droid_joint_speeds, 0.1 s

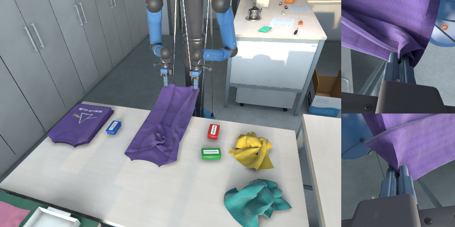R joints -35 -27 136 -7 -99 -57, 275 -112 872, 20 0 -98, 98 0 20, 6. L joints -37 -26 136 -7 -100 -55, 273 105 872, 20 0 -98, -98 0 -20, 4. Torso joints 697. Base. Camera 1554 417 1713, -72 -29 -63, -31 95 -8

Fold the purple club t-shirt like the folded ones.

[-0.03, 0.00, 0.00, 0.00, -0.01, 0.03, 0.94, -0.01, 0.00, 0.00, 0.00, 0.01, 0.01, 0.94, 0.000, 0.000, 0.000, 0.00]
